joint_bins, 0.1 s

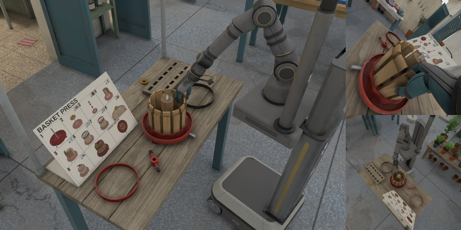R joints -28 24 6 120 82 21 -115, 376 302 137, 2 4 -100, 31 95 4, 10, tips 13 27 105, 17 49 106, 4 50 105. Torso joints 589. Base. Camera -333 1114 1108, 49 -52 -70, -73 -69 0

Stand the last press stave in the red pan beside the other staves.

129 129 129 128 129 128 127 0 128 128 128 128 128 128 128 128 128 128 128 128 128
